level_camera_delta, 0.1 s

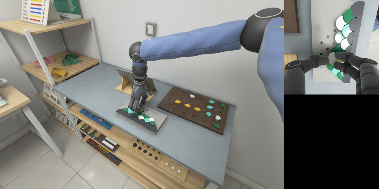R -20 583 598, -3 100 -4, -55 -5 -83, 14, tips 0 -19 158, 15 18 160, -15 17 160. Camera 630, 0 62 78, 100 0 0

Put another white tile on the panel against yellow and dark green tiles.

R502502501500499500486t500504498i500496498m500497499
